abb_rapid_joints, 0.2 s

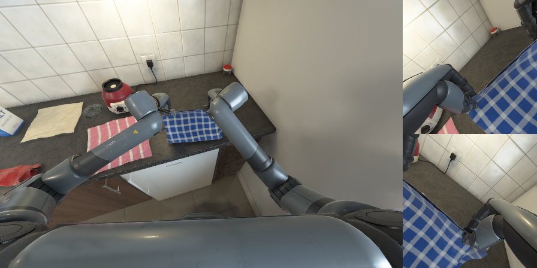R joints 21 15 -30 113 3 -79 29, 592 -68 1053, 17 4 -98, 96 21 18, 0, tips 17 35 124, 24 51 125, 6 51 126, -13 47 121. L joints 24 48 -40 124 14 -73 56, 572 140 1054, 19 -2 -98, -98 8 -19, 0, tips 17 -36 124, 24 -53 125, 6 -51 126, -13 -47 121. Torso joints 767. Base. Head -2 55. Camera 122 -2 1511, 57 -2 -82, -3 -100 0
T_ROB_R: MoveAbsJ [20.9,15.2,-29.5,112.7,3.4,-78.9,29.0], vmax, fine, tool0;
T_ROB_R: g_MoveTo 0.0;
T_ROB_R: Set_thumb [16.6,35.0,124.3];
T_ROB_R: Set_index [23.8,50.5,124.9];
T_ROB_R: Set_middle [5.6,51.0,125.9];
T_ROB_R: Set_ring [-12.6,47.5,121.4];
T_ROB_L: MoveAbsJ [24.1,48.1,-40.1,123.7,14.5,-73.2,56.4], vmax, fine, tool0;
T_ROB_L: g_MoveTo 0.0;
T_ROB_L: Set_thumb [16.5,-36.2,124.4];
T_ROB_L: Set_index [24.0,-53.1,125.0];
T_ROB_L: Set_middle [5.6,-51.3,126.3];
T_ROB_L: Set_ring [-12.6,-47.2,121.3];
Set_torso [767.1];
Set_base [0.0,0.0,0.0];
Set_head [-1.9,55.1];

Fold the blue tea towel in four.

T_ROB_R: MoveAbsJ [27.4,13.4,-28.3,101.1,9.2,-81.3,27.5], vmax, fine, tool0;
T_ROB_R: g_MoveTo 0.3;
T_ROB_R: Set_thumb [19.7,62.0,113.6];
T_ROB_R: Set_index [22.8,35.3,118.2];
T_ROB_R: Set_middle [5.6,40.9,120.6];
T_ROB_R: Set_ring [-12.1,47.2,121.3];
T_ROB_L: MoveAbsJ [30.2,44.8,-41.2,113.5,24.1,-74.9,51.9], vmax, fine, tool0;
T_ROB_L: Set_thumb [19.4,-64.6,112.6];
T_ROB_L: Set_index [22.9,-38.1,118.3];
T_ROB_L: Set_middle [5.6,-40.8,120.9];
T_ROB_L: Set_ring [-12.1,-47.2,121.3];
